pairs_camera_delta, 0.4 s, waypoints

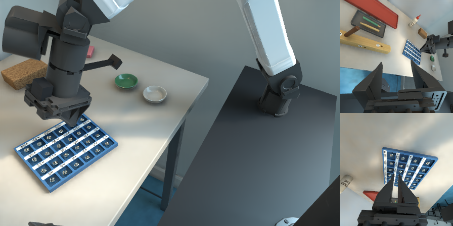R -206 15 585, -38 77 51, 74 58 -34, 11. L -157 162 298, -57 -2 82, 27 -95 16, 75. Camera 488, 8 -71 -70

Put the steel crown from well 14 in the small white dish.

R: position x=+7 y=+13 z=+15 rotation rx=-1.1 ry=+5.5 rz=+0.5 | L: position x=+0 y=+0 z=+0
